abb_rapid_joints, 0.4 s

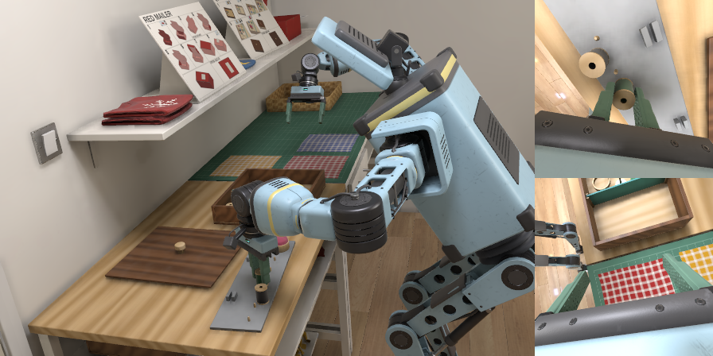R joints -15 125 48 93 145 -71 -72, 529 -278 212, -2 56 -83, 100 4 0, 110. L joints 111 91 -83 119 -92 84 -92, 389 465 45, 1 -1 -100, 86 -51 1, 28. Torso joints 308. Base. Camera -147 1464 749, 41 -83 -37, -91 -40 -11
T_ROB_R: MoveAbsJ [-14.5,124.9,47.8,92.7,144.8,-70.6,-72.0], vmax, fine, tool0;
T_ROB_R: g_MoveTo 110.0;
T_ROB_L: MoveAbsJ [111.0,91.2,-83.1,119.4,-92.4,84.4,-92.1], vmax, fine, tool0;
T_ROB_L: g_MoveTo 28.1;
Set_torso [308.5];
Set_base [0.0,0.0,0.0];

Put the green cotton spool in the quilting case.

T_ROB_L: MoveAbsJ [113.1,91.5,-79.4,119.6,-89.5,89.5,-92.2], vmax, fine, tool0;
T_ROB_L: g_MoveTo 22.3;
Set_base [0.0,-0.1,0.0];
